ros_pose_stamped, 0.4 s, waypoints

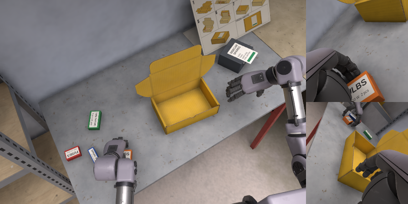R 513 -97 119, 17 8 -98, 8 99 9, 96, tips 15 -13 123, 26 106 124, 5 106 125, -16 106 122, -39 99 105. L 410 416 19, 1 0 -100, -98 19 -1, 73, tips 15 -3 124, 25 -91 126, 5 -91 125, -15 -92 122, -37 -92 108. Base. Camera 39 281 1028, 50 -2 -86, -18 -98 -8
right_pose: {position: {x: 0.5134, y: -0.0973, z: 0.1188}, orientation: {x: 0.043, y: 0.995, z: 0.042, w: 0.085}}
right_gripper: {position: 0.0960}
right_thumb: {thumb_x: 0.0146, thumb_y: -0.0126, thumb_z: 0.1228}
right_index: {index_x: 0.0259, index_y: 0.1056, index_z: 0.1243}
right_middle: {middle_x: 0.0050, middle_y: 0.1057, middle_z: 0.1249}
right_ring: {ring_x: -0.0161, ring_y: 0.1062, ring_z: 0.1221}
right_little: {little_x: -0.0390, little_y: 0.0989, little_z: 0.1048}
left_pose: {position: {x: 0.4096, y: 0.4156, z: 0.0192}, orientation: {x: -0.637, y: 0.771, z: -0.001, w: 0.003}}
left_gripper: {position: 0.0733}
left_thumb: {thumb_x: 0.0149, thumb_y: -0.0029, thumb_z: 0.1241}
left_index: {index_x: 0.0245, index_y: -0.0909, index_z: 0.1256}
left_middle: {middle_x: 0.0050, middle_y: -0.0914, middle_z: 0.1254}
left_ring: {ring_x: -0.0148, ring_y: -0.0917, ring_z: 0.1219}
left_little: {little_x: -0.0374, little_y: -0.0915, little_z: 0.1082}
base: {forward: 0.0000, left: 0.0000, turn_left: 0.000}

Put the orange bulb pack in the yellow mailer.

right_pose: {position: {x: 0.5134, y: -0.0975, z: 0.1187}, orientation: {x: 0.043, y: 0.995, z: 0.043, w: 0.085}}
right_thumb: {thumb_x: 0.0147, thumb_y: -0.0129, thumb_z: 0.1232}
right_index: {index_x: 0.0258, index_y: 0.1056, index_z: 0.1243}
right_middle: {middle_x: 0.0050, middle_y: 0.1052, middle_z: 0.1248}
right_ring: {ring_x: -0.0160, ring_y: 0.1057, ring_z: 0.1222}
right_little: {little_x: -0.0397, little_y: 0.1018, little_z: 0.1031}
left_pose: {position: {x: 0.4096, y: 0.4155, z: 0.0196}, orientation: {x: -0.637, y: 0.771, z: -0.001, w: 0.003}}
left_gripper: {position: 0.0625}
left_thumb: {thumb_x: 0.0149, thumb_y: -0.0091, thumb_z: 0.1242}
left_index: {index_x: 0.0245, index_y: -0.0869, index_z: 0.1256}
left_middle: {middle_x: 0.0050, middle_y: -0.0863, middle_z: 0.1254}
left_ring: {ring_x: -0.0148, ring_y: -0.0867, ring_z: 0.1219}
left_little: {little_x: -0.0364, little_y: -0.0872, little_z: 0.1093}
base: {forward: -0.0001, left: 0.0001, turn_left: 0.000}
